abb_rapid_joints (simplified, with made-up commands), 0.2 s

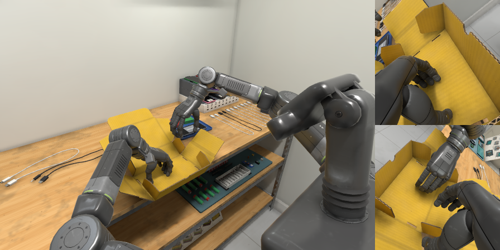R joints 119 27 -90 57 128 -82 -56, 621 -116 947, 0 0 -100, 3 100 0, 61, tips 15 9 124, 21 81 125, 4 88 125, -12 88 122, -28 84 109. L joints 97 27 -72 76 105 -76 -43, 583 47 837, 1 0 -100, -1 100 0, 53, tips 16 -13 124, 20 -81 125, 4 -82 125, -12 -84 122, -27 -82 111. Torso joints 133. Base. Camera 53 392 1384, 66 -59 -47, -66 -75 3
T_ROB_R: MoveAbsJ [118.8,27.2,-89.7,57.3,128.4,-82.1,-56.1], v10, fine, tool0;
T_ROB_R: g_MoveTo 60.7;
T_ROB_R: Set_thumb [15.3,8.9,124.2];
T_ROB_R: Set_index [20.9,80.9,125.1];
T_ROB_R: Set_middle [4.4,88.3,125.2];
T_ROB_R: Set_ring [-12.2,88.4,121.5];
T_ROB_R: Set_little [-27.5,84.1,109.2];
T_ROB_L: MoveAbsJ [97.4,26.7,-71.6,75.8,104.7,-75.5,-43.1], v10, fine, tool0;
T_ROB_L: g_MoveTo 53.5;
T_ROB_L: Set_thumb [16.0,-13.3,124.1];
T_ROB_L: Set_index [20.4,-81.3,124.8];
T_ROB_L: Set_middle [3.8,-82.3,124.7];
T_ROB_L: Set_ring [-12.2,-84.1,121.6];
T_ROB_L: Set_little [-26.5,-82.0,111.0];
Set_torso [133.0];
Set_base [0.0,0.0,0.0];

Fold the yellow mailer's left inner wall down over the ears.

T_ROB_R: MoveAbsJ [118.1,26.1,-89.6,55.5,128.0,-82.0,-57.1], v60, fine, tool0;
T_ROB_R: g_MoveTo 51.8;
T_ROB_R: Set_thumb [15.3,13.9,124.2];
T_ROB_R: Set_index [20.9,75.9,125.1];
T_ROB_R: Set_middle [4.4,83.3,125.1];
T_ROB_R: Set_ring [-12.2,83.4,121.5];
T_ROB_R: Set_little [-27.5,79.1,109.3];
T_ROB_L: MoveAbsJ [96.8,26.4,-72.9,75.7,103.6,-75.8,-43.2], v60, fine, tool0;
T_ROB_L: g_MoveTo 56.1;
T_ROB_L: Set_thumb [15.5,-12.0,124.2];
T_ROB_L: Set_index [21.2,-82.4,125.6];
T_ROB_L: Set_middle [3.9,-83.1,125.6];
T_ROB_L: Set_ring [-12.3,-83.9,121.6];
T_ROB_L: Set_little [-27.9,-85.6,108.9];
Set_torso [132.0];
